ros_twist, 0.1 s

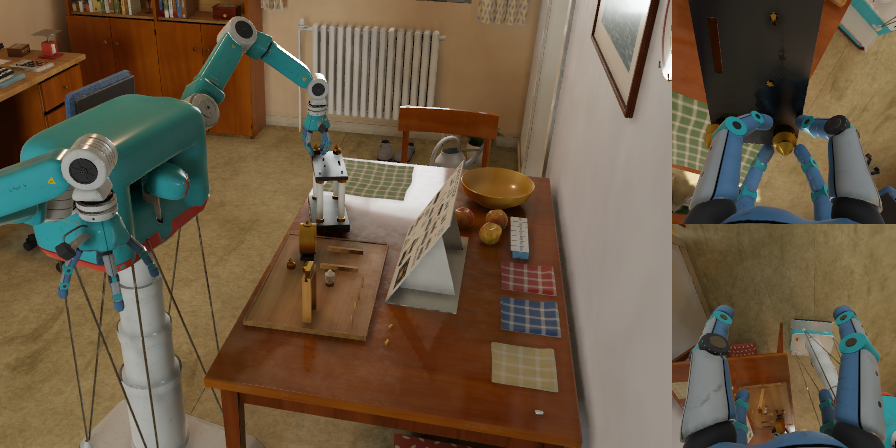R 359 -483 1209, -1 0 -100, -76 65 1, 126, tips 0 -73 123, 72 0 123, 0 72 123, -72 0 123. L 201 701 965, -1 0 -100, -17 -98 0, 38, tips 0 26 123, 25 0 123, 0 -26 123, -25 0 123. Base. Camera 1064 -1227 1847, -33 81 -48, 92 39 2

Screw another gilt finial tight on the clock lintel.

right_twist: {linear: {x: 0.000, y: 0.000, z: 0.000}, angular: {x: 0.00, y: 0.00, z: 0.00}}
right_gripper: {position: 0.126}
right_thumb: {thumb_x: 0.000, thumb_y: 0.000, thumb_z: 0.000}
right_index: {index_x: 0.000, index_y: 0.000, index_z: 0.000}
right_middle: {middle_x: 0.000, middle_y: 0.000, middle_z: 0.000}
right_ring: {ring_x: 0.000, ring_y: 0.000, ring_z: 0.000}
left_twist: {linear: {x: -0.001, y: -0.003, z: 0.006}, angular: {x: 0.00, y: 0.00, z: 2.07}}
left_gripper: {position: 0.038}
left_thumb: {thumb_x: 0.000, thumb_y: 0.000, thumb_z: 0.000}
left_index: {index_x: 0.000, index_y: 0.000, index_z: 0.000}
left_middle: {middle_x: 0.000, middle_y: 0.000, middle_z: 0.000}
left_ring: {ring_x: 0.000, ring_y: 0.000, ring_z: 0.000}
cmd_vel: {linear: {x: 0.000, y: 0.000}, angular: {z: 0.00}}
